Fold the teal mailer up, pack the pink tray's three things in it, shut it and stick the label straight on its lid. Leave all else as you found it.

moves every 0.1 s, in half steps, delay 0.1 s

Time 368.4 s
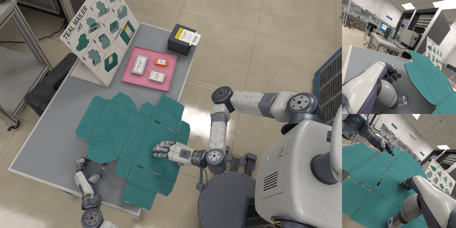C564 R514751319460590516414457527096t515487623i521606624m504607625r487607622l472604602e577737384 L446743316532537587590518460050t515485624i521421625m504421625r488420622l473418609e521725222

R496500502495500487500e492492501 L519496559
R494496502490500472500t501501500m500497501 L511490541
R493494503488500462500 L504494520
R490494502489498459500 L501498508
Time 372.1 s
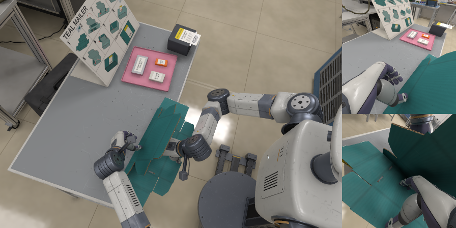C564 R512748320501600503405500531096t515488623i521606624m505610624r487607622l472604602e570733379 L484737330556581518552483416030t516479625i521434625m504434625r488433622l473431609e509697229

L519510498496506506500t500497499
Rm503479503
Rm503479503 Lt501501501
Rm503478503 Lt502502501
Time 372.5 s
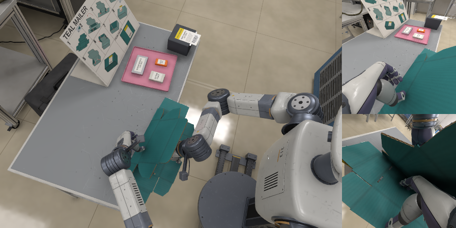C564 R512748320501600503405500531096t515488623i521606624m504609625r487607622l472604602e570733379 L487738330553583514549483415024t514473624i521434625m504434625r488433622l473431609e509696228

hold
Rm502477503 L501510502501498497500
L491506504502496495500t502503501
Rm502476502 L477498503505492491500
L464488502511486489500
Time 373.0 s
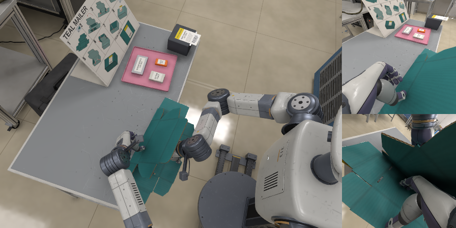C564 R512748320501600503405500530096t515488623i521606624m504609625r487607622l472604602e570733379 L486738330556582516551482416025t516474625i521434625m504434625r488433622l473431609e509697229

L456478499516480487500
Rm502478502 L453468496521474487500e501500482
L449464493522470486500t499501500e504504474
Rm501482503 L446468495526472489500e505514481
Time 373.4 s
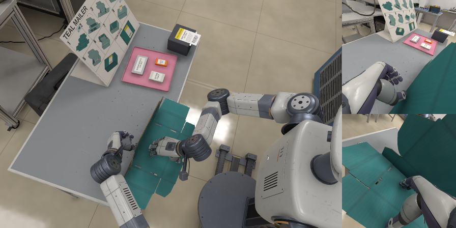C564 R512748320501600502405500530096t515488623i521606624m505603625r487607622l472604602e570733379 L477731330558573535562487423025t516474625i521434625m504434625r488433622l473431609e510697226

Rm501483503 L441480499528474490500e508526488
L434494502532476493500t499500500e507534501
Rm501484503 L430502504533478495500
Rm500485503 L432506505532480497500t500499500
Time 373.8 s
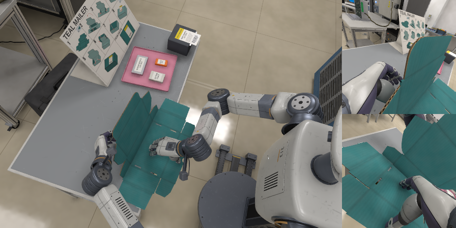C564 R512747320501600502405500530096t515488623i521606624m505603626r487607622l472604602e570733379 L465728331554560558574499433025t515474625i521434625m504434625r488433622l473431609e511704226

L443508505527484497500
Rm500486502 L467506503516490497500
Rm501487502
hold
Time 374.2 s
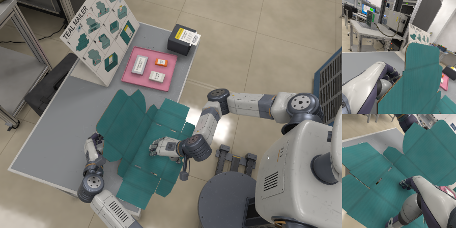C564 R512747319501600502404500530096t515488623i521606624m504603626r487607622l472604602e570733379 L457728332550552569579506439024t515473625i521434625m504434625r488433622l473431609e513709229

Rm501488502
Rm501489502
hold
Rm500490502 L496504500
Rm500490503 L496506500
Rm500490503
Rm501491503 L496504502
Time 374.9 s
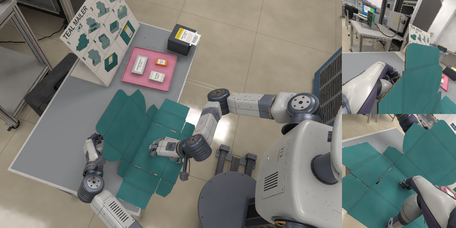C564 R512747319501600502404500529096t515488623i521606624m504604626r487607622l472604602e570733379 L457729332550552569579506439024t515473625i521434625m504434625r488433622l473431609e513709229

hold
Rm501491502
Rm501492502
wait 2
Rm500493502
hold
Rm500494502
hold
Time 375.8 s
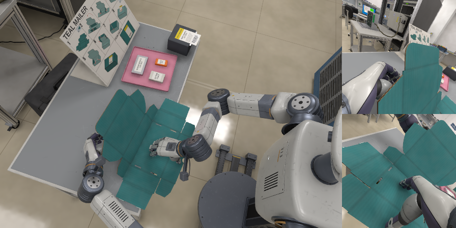C564 R513747319501600502404500529096t515488623i521606624m504605626r487607622l472604602e570733379 L457729332550552569579506439024t515473625i521434625m504434625r488433622l473431609e513709230

hold
hold
Rm501494502
Rm501495503
hold
hold
Rm501495502
hold
Rm501496502
hold
hold
hold
hold
Rm501497502
hold
hold
hold
hold
Rm500497502
Rm500498502
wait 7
Rm501498501
hold
Rm501499501
hold
hold
Rm501498502
hold
Rm501498503
hold
hold
hold
Rm501499502
hold
hold
hold
hold
hold
hold
L489506479
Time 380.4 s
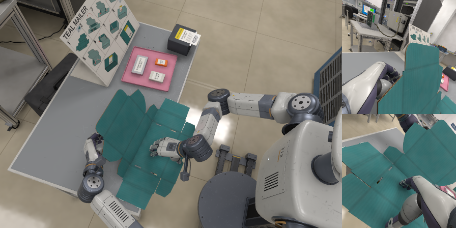C564 R513747319501600502404500529096t515488623i521606624m504606625r487607622l472604602e570733379 L457729332550552569579506439024t515473625i521434625m504434625r488433622l473431609e513709230

L478510453
L464514420500500500500
L458516401e503498462
L458516396e503494462
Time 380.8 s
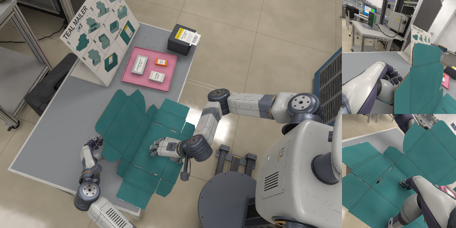C564 R513747319501600502404500529096t515488623i521606624m504606625r487607622l472604602e570733379 L454730324550552569579506439024t515473625i521434625m504434625r488433622l473431609e513709226

L466514406496498502500
Rm501499501 L494512424490492507500
L524508444481486512500
L552504463475484517500
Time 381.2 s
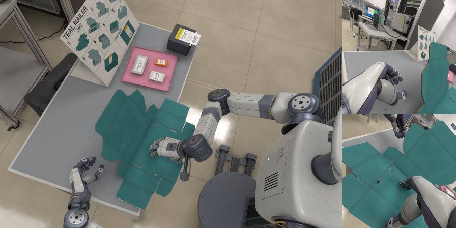C564 R513747319501600502404500530096t515488623i521606624m504606625r487607622l472604602e570733379 L449732303546557569581506441024t515473625i521434625m504434625r488433622l473431609e516708210

L565502475473482518500
L570500481471480519500
L573502482471480519500e524436424
L569500484471484519500e520440444
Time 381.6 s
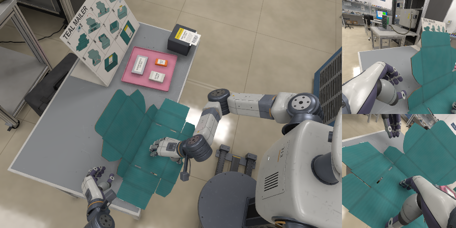C564 R513748319501600502404501530096t515488623i521606624m504606625r487607622l472604602e570734379 L462733297528574561587507452024t515473625i521434625m504434625r488433622l473431609e522699191

L559502486471486514500e515456463
L542504491468490511500e502468488
L525508494462496507500
L510508498460500504500
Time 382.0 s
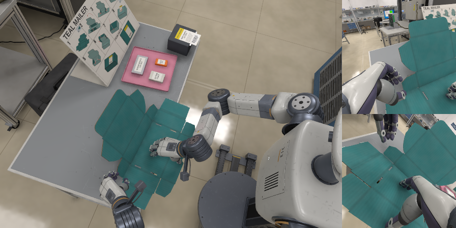C564 R513748319501600502404501530096t515488623i521606624m504607625r487607622l472604602e570734379 L473733294515588545591507458024t515473625i521434625m504434625r488433622l473431609e523691187

L500510500459504500500
Rm500499502 L494512502460506497500
L493512503459508496500
L491512504459508496500
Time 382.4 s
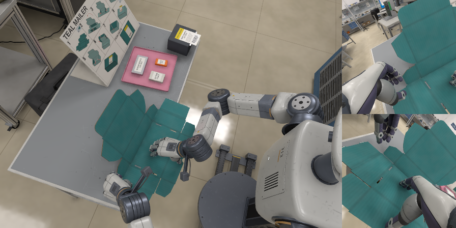C564 R513748319501600502404501529096t515488623i521606624m504607625r487607622l472604602e570733379 L474735293515597520589495455024t515473625i521434625m504434625r488433622l473431609e518687196

Rm501499503 L489516505461508495500
L485532506468506496500
L482550508475504498500
L484558504487502499500
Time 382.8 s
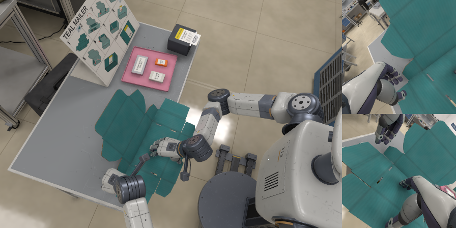C564 R513747319501600502404500529096t515488623i521606624m504607626r487607622l472604602e570733379 L472739292518598495587482454024t515473625i521434625m504434625r488433622l473431609e513686206

L492554501e497514512
L507538495
Rm501499501 L520520491500498500500
L528510484500488500500
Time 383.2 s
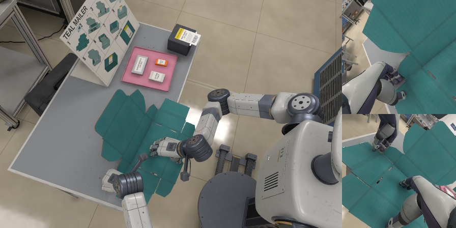C564 R513747319501600502404500529096t515488623i521606624m504606626r487607622l472604602e570734379 L472747292518598491587480454024t515473625i521434625m504434625r488433622l473431609e513688207

L528510479499480498500
L521510482499484498500m500501500
Rm500499501 L513512490498492496500i500503500
L505512496i500504500m500503500
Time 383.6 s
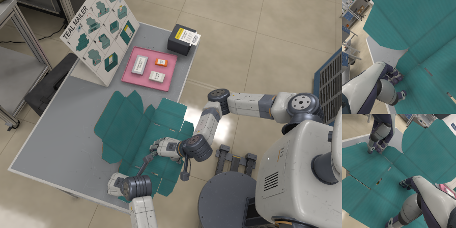C564 R513748319501600502404500529096t515488623i521606624m505607625r487607622l472604602e570734379 L477747289517598493591481463027t515473625i521431626m504431626r488433622l473431609e514688204

Lm500504500
Rm499498502 Li500505499m500505499
Lm500505499
Li500505499m500506499
Li500505499
Lm500506499
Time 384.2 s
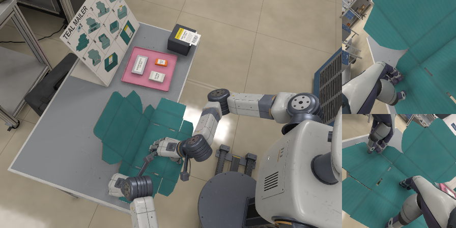C564 R513748319501600502404500529096t515488623i521606624m504607625r487607622l472604602e570734379 L477747289518598493591481463025t515473625i521433626m504432626r488433622l473431609e514688204

Li500505499m500505498
Lm500506498
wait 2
R500504504t500506501i500495501m500493501r500495500l500497502e496492502 Lt500501500i500503499m500504498r500499500l500499500
R500486504497498488500t500506502m500494501
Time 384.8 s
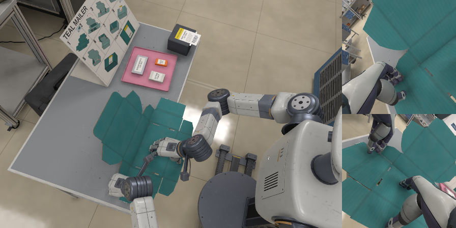C564 R513747319502600502404501529096t515489623i521604625m504606625r488605622l472604603e570733379 L477747289518598493591481463023t515473625i521436625m504435625r488433622l473431609e514688204

R497478508499490492500i500495500r500495500l500497502
R496476510498480496500t500503501i500499501m500501500r500497500l500497501 Li501498500m500497501
R495486513500470500500t500507501i500497501m500501500l500498501 Li501496501m500496502
R494496516503464501500t500501500i500499500m500498500
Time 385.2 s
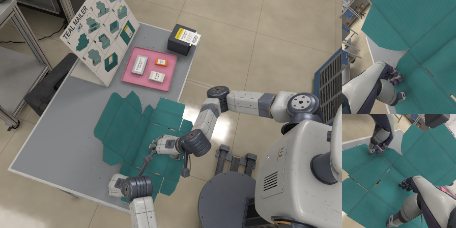C564 R512744321505600502402504517090t515496625i521601626m504602626r488600622l472599605e569730382 L477748289519598493591480463023t515474625i521437624m504435625r488432622l473430609e514688204

R492500517503462503500t500503501i500496501m500499500 Li500496502
R492502517502462504500t500509502i500497500m500497500 Li500495502m500498501
R492502517502462504500t500518502i500494500m500496500 Li500494502m500497501
R494502516502464504500t500518501i500494500m500495500
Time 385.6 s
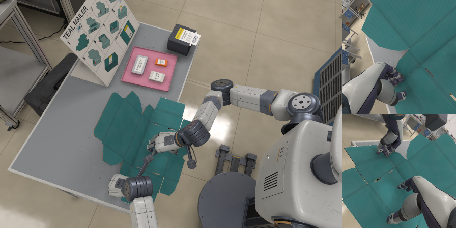C564 R511744324501600505400502491074t515506627i521590628m504599626r488600622l472600605e574728390 L477748289519598493591480463024t515474625i521436625m504434625r488432622l473430609e514688204

R494500511502476504500t500513500i500497499 Li500493502e503528501
Rt500504499i500502498 Li500492502e507554501
Rt500478497i501517496m500503499 Lm500498500e510570504
Ri501515497m500504500 Li500492501e513572505
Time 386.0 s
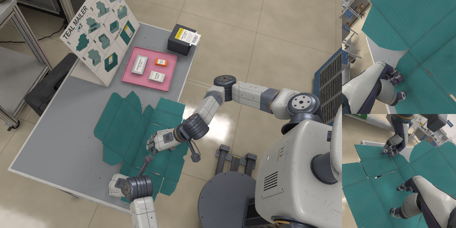C564 R510743326499600506402500480065t515513626i521589628m504596626r488600622l472599605e575727393 L477747289519598493591480463025t515474625i521435625m504433625r488432622l473430609e515695204

Ri500511498m500503500 Le515572509
Ri500502499 Le517574515
L500508500i501492502e519576520
Le521574524
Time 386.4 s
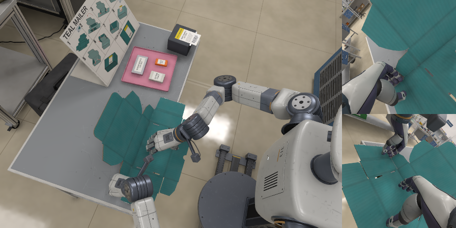C564 R510743326499600506402500480090t515494624i521599625m504599626r488600622l472599605e575727393 L477747289519598493591480463026t515474625i521434625m504432625r488432622l473430609e518709206

Le522572527
Li500492501m500501500e525572533
Li500491501e526570537
Le529568542
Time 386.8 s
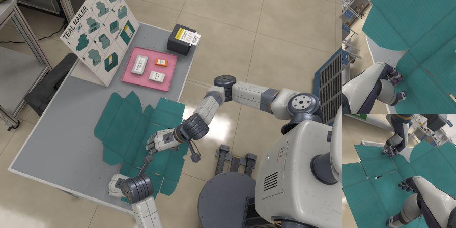C564 R510743326499600506402500480090t515494624i521599625m504599626r488600622l472599605e575727393 L477747289519598493591480463026t515474625i521434625m504432625r488432622l473430609e523723212

Le530564546
Le533562551
Le534558555
Le534554559
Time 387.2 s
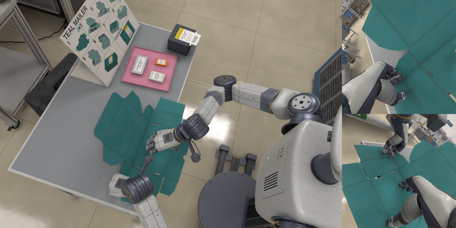C564 R510743326499600506402500480090t515494624i521599625m504599626r488600622l472599605e575727393 L477747289519598493591480463026t515474625i521433625m504432625r488432622l473430609e529734222

R498502505500488500500 L496500500
R494502511501474502500 L493486499
R492502517503464503500 L498470501498498501500
R493502518503462503500 L512456503500496504500i500502500
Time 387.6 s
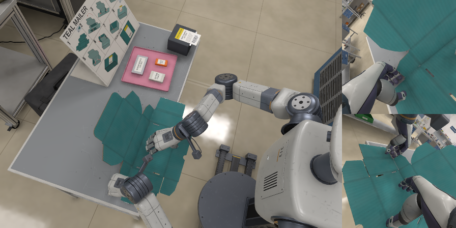C564 R509744327497600507406500466090t515494624i521599625m504599626r488600622l472599605e577726396 L476745289519598493591479464030t515474625i521425626m504432625r488432622l473430609e530737227

R494500518502462504500 L536462509501490513500i500506499
R494500518502462504500e517480530 L555480516502482521500i500507499
R493500518502462506500 L568498521502476525500
R493502518502462506500 L571504524501474528500
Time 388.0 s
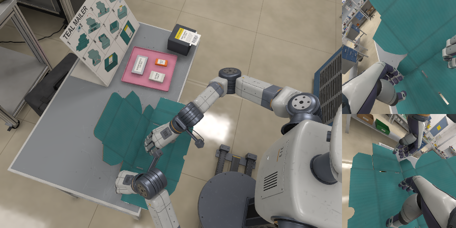C564 R508744331493599508418498443090t515494624i521599625m504599626r488600622l472599605e581722402 L485740292507600495596492474027t515474625i521432625m504432625r488432622l473430609e532740228

R494502516502462504500 L571504524502474530500
R494500518502462504500 L571504524504476529500e536534519
R492500517502462504500 L572506526504476529500e570558553
R493502518503460503500 L572508526501474528500e600572577
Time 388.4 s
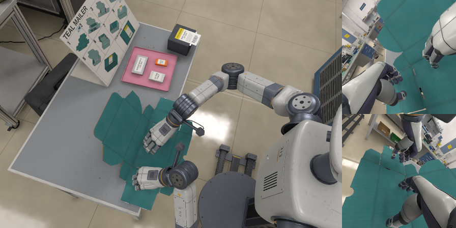C564 R506744334488599506436497423090t515494624i521599625m504599626r488600622l472599605e583719405 L499741297487599497599512491027t515474625i521433625m504432625r488432622l473430609e541748233

R493502518503460503500 L572506526501474528500e606564575
R493500518502462506500 L571506524501474528500e590544553
R490504517502464506500 L574508525503476532500e576532535
R487510516502468504500 L580510529503480532500e574528527
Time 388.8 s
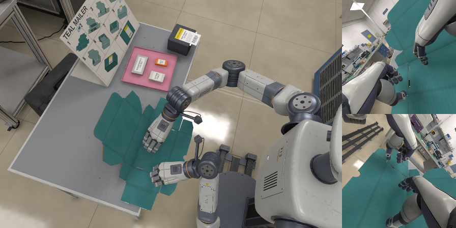C564 R504744338484599505459497409090t515494624i521599625m504599626r488600622l472599605e582717406 L513742302469595495594532509027t515474625i521433625m504432625r488432622l473430609e560758245

R487518514503478501500 L585512538503494532500e589530516
R486524508 L585514542499512529500e607530502
R491528504 L571520539498520525500e590522481
R496528500500500500500 L552524530499520522500
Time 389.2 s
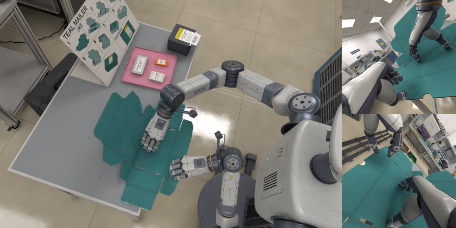C564 R502748339483598504468498405091t515493624i521599625m504599626r488600622l472599605e581718405 L528744310450587497587550506027t515474625i521433625m504432625r488432622l473430609e578764245

R498528501 L527534523500514520500
Rt500502501 L504544520501510517500
Rt500503501 L484538518498506512500
Rt500504501i500502500 L468522518499504507500
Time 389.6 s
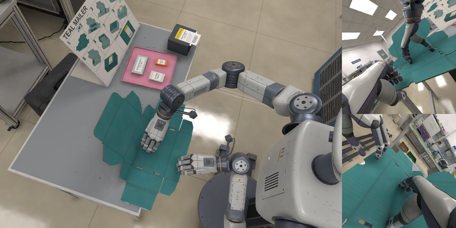C564 R502748339482598504468498405092t515492624i521598625m504599626r488600622l472599605e581718405 L531751314440580501580560499027t515474625i521433625m504432625r488432622l473430609e580764238

L469506513
Rt500505501i501502500 L480502509
Ri501502500
Rt500505502i501502500
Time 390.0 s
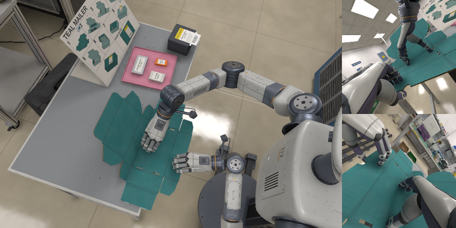C564 R502748339482598504468498405092t515492624i521598626m504599626r488600622l472599605e581718405 L527751315439579501579561498027t515474625i521433625m504432625r488432622l473430609e578764239

Rt500506502
Ri501503499
Rt500504501i501502500
Rt500508502i500498501m500498500
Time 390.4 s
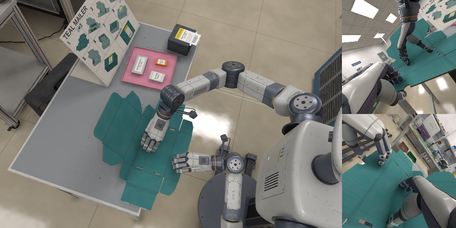C564 R502748339482598504468498405091t515493625i521599626m504599626r488600622l472599605e581718405 L527751315439579501579561498027t515474625i521433625m504432625r488432622l473430609e578764239

Rt500515502i500493501m500496500
Rt500521503i500490502m500495500 L496500502
hold
Rt501519502i500490501
